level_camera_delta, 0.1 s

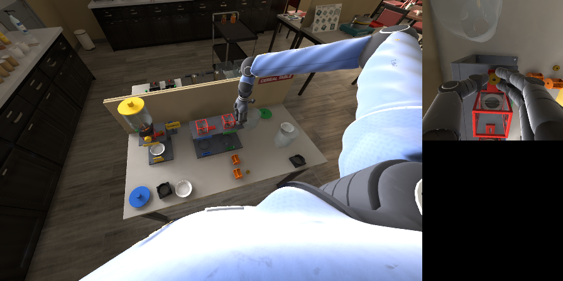R 183 723 653, 0 100 0, 25 0 -97, 13, tips 0 -19 176, 15 15 177, -15 19 178. Base. Head -15 56. Camera 928, 0 83 55, 100 1 0

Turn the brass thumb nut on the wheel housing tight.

R496500498500511501487t500527487i500484493m500477491 B500500500
